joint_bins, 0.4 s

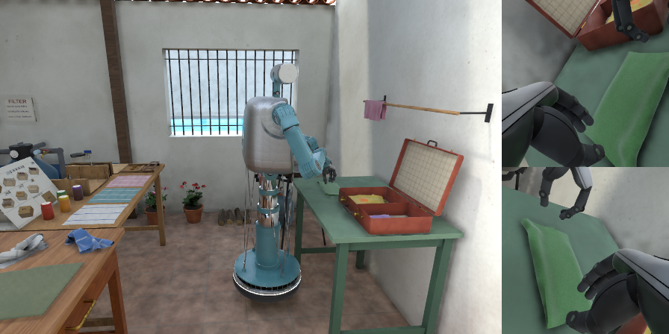R joints 24 31 -61 117 10 -66 36, 367 -57 94, 4 1 -100, 84 54 4, 30, tips 15 25 124, 21 70 125, 4 70 125. L joints 37 47 -69 114 23 -51 39, 409 141 93, 4 0 -100, -84 54 -3, 30, tips 15 -25 125, 21 -69 126, 4 -70 125. Torso joints 401. Base. Camera -273 -1755 682, 9 96 -27, 100 -9 0

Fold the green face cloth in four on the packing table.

144 133 123 126 158 131 108 80 128 128 128 128 128 128 128 128 128 147 128 120 118 165 136 94 81 128 128 128 128 128 128 128 128 128 128 128 128 128
